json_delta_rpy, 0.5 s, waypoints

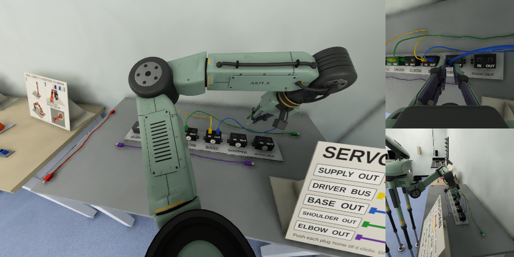R 642 -170 179, 41 24 -88, -4 -96 -28, 16. Base. Camera 237 10 501, 71 9 -70, 12 -99 0

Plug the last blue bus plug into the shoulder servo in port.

{"arm": {"position": {"x": 3.6, "y": -76.1, "z": -70.0}, "rotation": {"roll": -13.7, "pitch": -2.6, "yaw": 11.7}, "grip": 0.05}}
